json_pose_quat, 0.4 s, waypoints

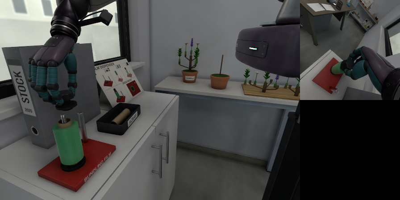R 565 139 215, -1 -1 -100, 2 100 -1, 34, tips 15 24 124, 21 74 126, 4 73 126, -13 65 122, -28 68 110. Base. Camera 293 467 344, 19 -91 -36, -98 -19 -1
{"arm": {"position": [0.565, 0.139, 0.215], "rotation": [0.004, -0.010, -1.000, 0.004], "gripper": 0.034, "thumb": [0.015, 0.024, 0.124], "index": [0.021, 0.074, 0.126], "middle": [0.004, 0.073, 0.126], "ring": [-0.013, 0.065, 0.122], "little": [-0.028, 0.068, 0.110]}, "base": [0.000, 0.000, 0.000]}

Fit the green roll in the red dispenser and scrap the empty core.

{"arm": {"position": [0.573, 0.149, 0.216], "rotation": [0.001, -0.013, -1.000, 0.003], "gripper": 0.019, "thumb": [0.018, 0.054, 0.113], "index": [0.020, 0.052, 0.120], "middle": [0.005, 0.060, 0.122], "little": [-0.028, 0.067, 0.110]}}
